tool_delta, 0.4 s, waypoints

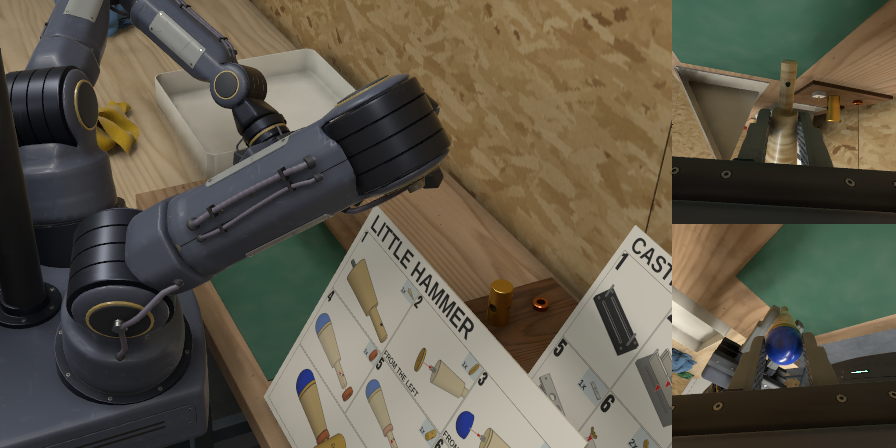R 9 747 1173, -37 81 44, -27 36 -89, 34. L -18 801 1203, 52 58 -63, 77 0 64, 26. Base. Camera 917, 1 56 83, 100 -2 0

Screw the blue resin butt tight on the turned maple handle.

R500500501500500613493 L500500500500500500474 B500500500
